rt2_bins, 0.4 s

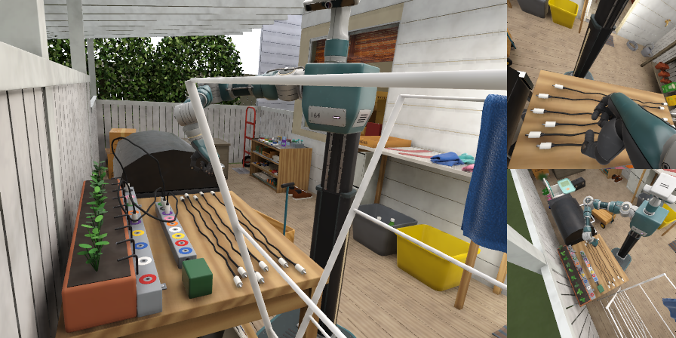R 350 -311 121, 10 -30 -95, -61 74 -30, 11, tips 17 29 106, 18 65 108, 6 44 75, -10 40 66, -22 39 59. Base. Camera 1053 484 421, -76 -61 -25, -64 77 6

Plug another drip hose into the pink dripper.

0 112 110 111 126 174 166 226 128 128 128 128 128 128 128 128 128 128 128 128 128 128 128 128 128 128
